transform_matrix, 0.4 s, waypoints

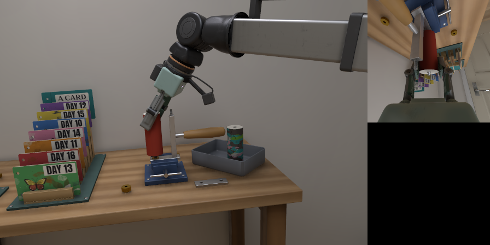R 707 643 141, 21 50 -84, -92 38 0, 39. Camera 10 642 299, 97 -11 -24, -12 -99 -6
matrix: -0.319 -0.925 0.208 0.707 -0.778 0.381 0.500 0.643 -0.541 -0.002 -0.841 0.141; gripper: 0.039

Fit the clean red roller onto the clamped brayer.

matrix: -0.319 -0.925 0.208 0.707 -0.779 0.381 0.499 0.642 -0.540 -0.002 -0.842 0.129; gripper: 0.000
